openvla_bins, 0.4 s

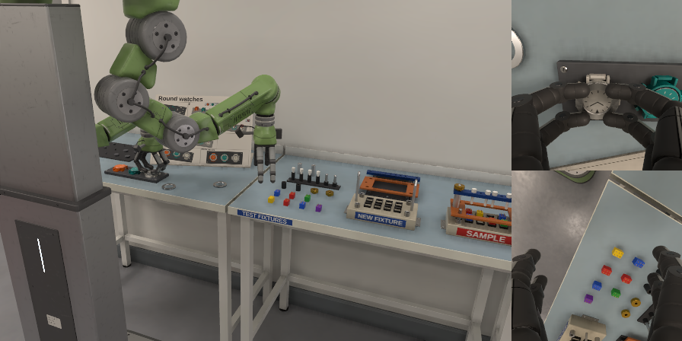R 26 -2 1344, -1 93 36, -9 -36 93, 126, tips 18 -74 147, 18 74 147, -18 74 147, -18 -74 147. L -396 8 1625, -1 93 37, -92 -15 35, 15, tips 19 16 128, 18 -15 128, -18 -15 129, -18 15 129. Base. Camera 612, 1 -93 -36

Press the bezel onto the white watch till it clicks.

129 128 130 128 128 128 255 128 128 128 128 128 128 128 128 128 128 128 128 130 110 124 128 128 128 1 128 123 125 128 137 123 128 136 124 128 120 124 128 128 128
